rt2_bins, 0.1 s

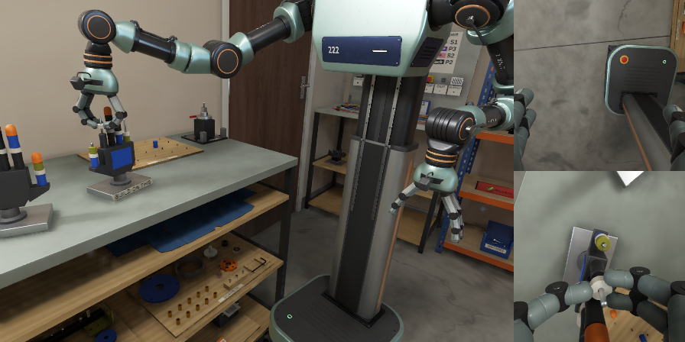R 675 -351 1031, 6 -7 -100, 63 -77 9, 9, tips 0 -14 129, 12 12 131, -12 12 131. L 151 262 861, 0 0 -100, 0 -100 0, 126, tips 0 75 145, 12 -74 147, -12 -74 147. Base. Camera 897 479 1226, -63 -69 -36, -75 66 4

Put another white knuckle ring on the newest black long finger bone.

0 128 128 125 127 128 128 255 128 128 128 128 128 128 128 128 128 128 128 128 128 128 128 0 128 128 128 128 128 128 128 128 128 128 128 128
